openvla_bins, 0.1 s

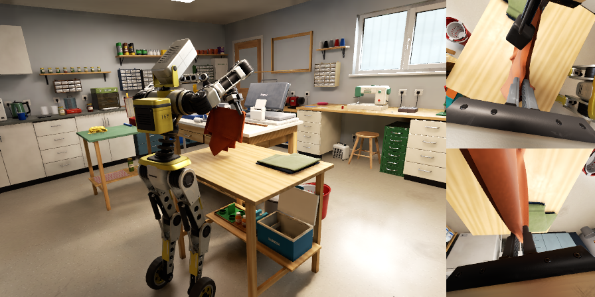R 113 -223 1634, 39 92 0, 57 -25 78, 11. L -48 -277 1736, 37 93 3, -57 26 -78, 7. Base. Camera 549, -5 -96 -27

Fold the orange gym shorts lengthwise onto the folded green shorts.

126 129 130 131 127 132 12 127 125 128 131 126 132 13 128 128 128
